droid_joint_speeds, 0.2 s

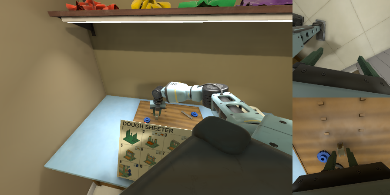R joints 87 54 -96 75 86 -72 59, 507 -426 880, -1 -1 -100, -60 -80 1, 31. L joints -6 16 -27 39 -160 18 -170, 14 323 417, -1 0 -100, 2 100 0, 110. Torso joints 502. Base. Camera 106 -49 1443, 67 -46 -59, -57 -82 0

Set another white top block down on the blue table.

[-0.09, -0.05, 0.00, -0.09, -0.02, 0.09, -0.03, 0.71, 0.00, 0.00, 0.00, 0.00, 0.00, 0.00, 0.00, 0.00, 0.000, 0.000, 0.000, 0.00]
